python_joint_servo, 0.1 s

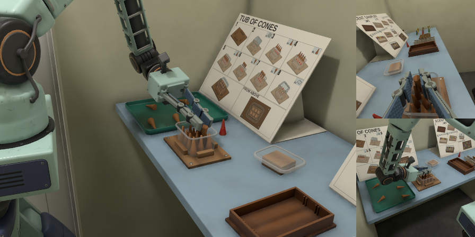R joints -47 57 1 100 -56 84 -20, 439 112 85, 28 -90 -33, -95 -30 1, 19. Torso joints 345. Camera 128 -667 476, 28 86 -42, 95 -31 0
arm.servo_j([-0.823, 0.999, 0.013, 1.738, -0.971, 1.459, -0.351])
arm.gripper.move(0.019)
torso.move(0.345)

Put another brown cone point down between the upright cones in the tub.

arm.servo_j([-0.824, 1.022, 0.012, 1.730, -0.972, 1.445, -0.332])
arm.gripper.move(0.017)
